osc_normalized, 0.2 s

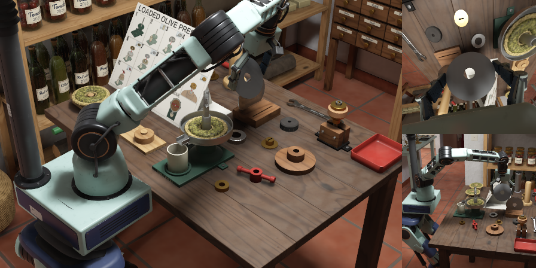R 584 -5 182, 2 28 -96, -100 4 -1, 123. Base. Camera -675 -991 1059, 61 57 -56, 68 -73 0

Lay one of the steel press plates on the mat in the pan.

[-0.223, -0.008, 0.150, -0.364, 0.007, 0.005, -0.62, 0.000, 0.000, 0.000]
